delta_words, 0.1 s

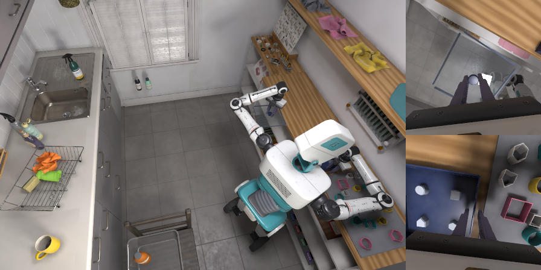R 933 1386 659, 0 100 0, 21 0 -98, 27. L 532 1240 1030, 0 100 -1, 73 0 -68, 29. Base. Camera 1408, 3 83 56, 100 -4 0

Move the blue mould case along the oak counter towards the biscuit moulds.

R right 0 tipaway 0 open 12 L up 1 close 10 B500500500
